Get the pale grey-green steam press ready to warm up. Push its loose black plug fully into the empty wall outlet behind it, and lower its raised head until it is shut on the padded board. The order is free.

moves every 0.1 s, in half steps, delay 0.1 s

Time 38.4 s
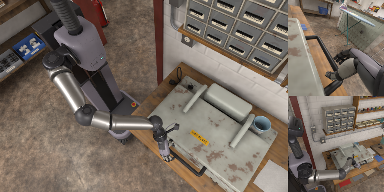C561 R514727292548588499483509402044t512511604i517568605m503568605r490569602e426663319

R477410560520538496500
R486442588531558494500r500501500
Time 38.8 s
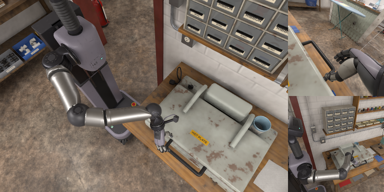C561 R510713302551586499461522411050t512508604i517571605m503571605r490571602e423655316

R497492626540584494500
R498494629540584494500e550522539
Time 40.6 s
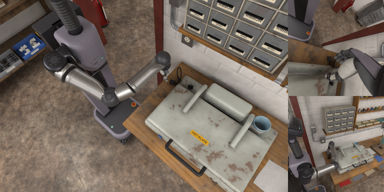C561 R511711393521593469491534594051t512507604i517571605m503571605r490572602e446674344

R508502592516576499500
R506502578514566498500
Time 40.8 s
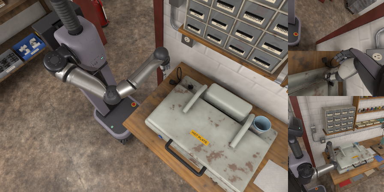C561 R512712400516594469509530595051t512507604i517571605m503571605r490572602e447676348

R505502562512552499500
R503502546507538499500
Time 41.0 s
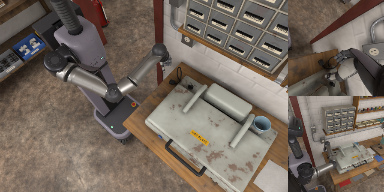C561 R512712408509595471532525591051t512507604i517571605m503571605r490572602e448677351

R502500529505524498500
R500500515503512499500
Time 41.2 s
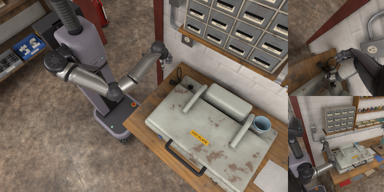C561 R512712411506596472540523589051t512507604i517571605m503571605r490572602e449678353

hold
hold
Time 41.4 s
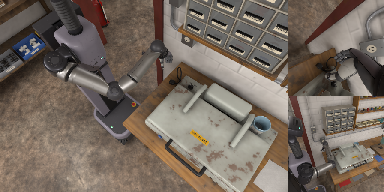C561 R512712413505596472545522586051t512507604i517571605m503571605r490572602e449678354

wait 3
R500500500
hold
hold
R498500499
hold
hold
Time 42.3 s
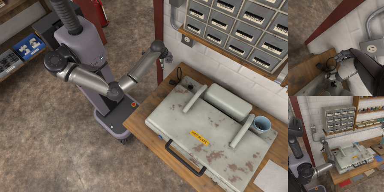C561 R512712413505596473545522587051t512507604i517571605m503571605r490572602e449678354

hold
R500502500
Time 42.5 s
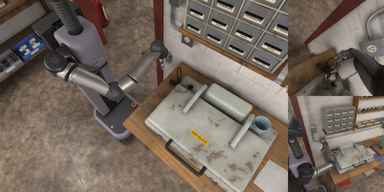C561 R512712413505596473545522587051t512507604i517571605m503571605r490572602e449678354

R500514500e499516502
R500530500e499532502
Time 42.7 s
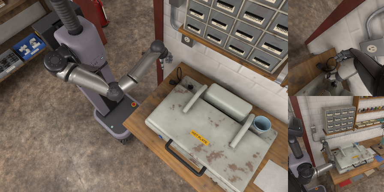C561 R512713413505596473545522587051t512507604i517571605m503571605r490572602e449678354

R499546502e499548502
R499558502e499556502
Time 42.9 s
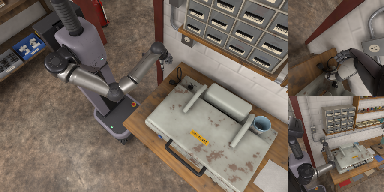C561 R512715413505596473545522587051t512507604i517571605m503571605r490572602e449681354

R499562502e499558502
R500558500e500554500
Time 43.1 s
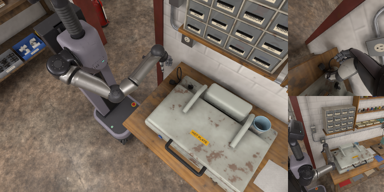C561 R512721413505596473545522587051t512507604i517571605m503571605r490572602e449685354

R500552500e500552500
R500548500e500550500
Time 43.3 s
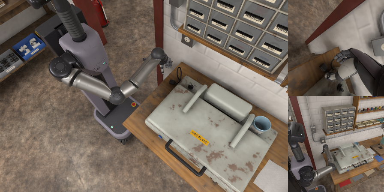C561 R512725413505596473545522587051t512507604i517571605m503571605r490572602e449690354

R500548500e500550500
R499548502e500550500
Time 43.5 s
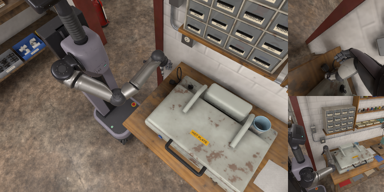C561 R512729413505596473545522587051t512507604i517571605m503571605r490572602e449694354

R497550501e500552500
R497550501e500552500
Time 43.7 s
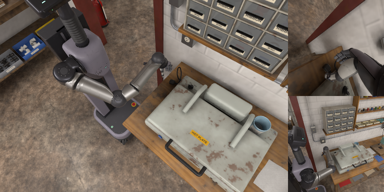C561 R512733413505596473545522587051t512507604i517571605m503571605r490572602e449699354

R498546499e500550500
R500536500e503542499
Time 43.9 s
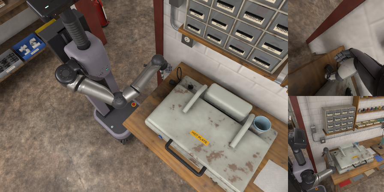C561 R512739413505596473545522587051t512507604i517571605m503571605r490572602e449703354

Re503526499
hold
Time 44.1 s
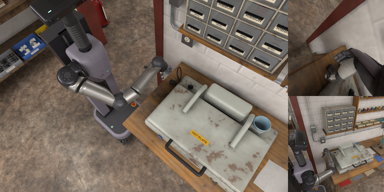C561 R512741413505596473545522587051t512507604i517571605m503571605r490572602e449707354

hold
hold
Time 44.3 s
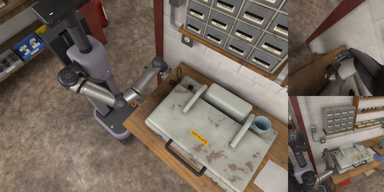C561 R512742413505596473545522587051t512507604i517571605m503571605r490572602e449709354

R506510501m500499500r500499500
R514522502t500501500i500499500m499500500r500498500
R523538502t501507500i500496500m500498500
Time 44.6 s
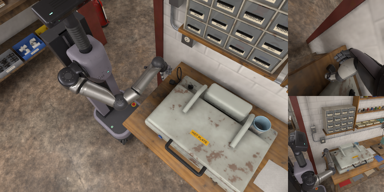C561 R513743413505596473545522587051t512507604i517571605m503571605r490572602e449709354

R530546503t500503500i500497500m500497500r500497500
R531546499t501508500i500495500r500498500
